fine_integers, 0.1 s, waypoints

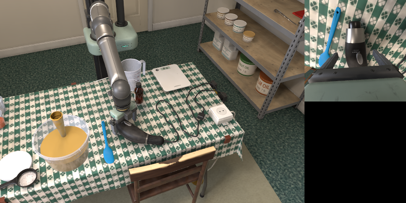R 756 -55 55, 0 0 -100, -45 89 0, 110. Base. Camera 1511 -201 965, -67 25 -70, 34 94 1
75617,-5475,5501,-7191,30542,11,11000,0,0,0

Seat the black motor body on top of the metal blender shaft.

75637,-5521,2042,-7203,30582,67,11000,0,1,0
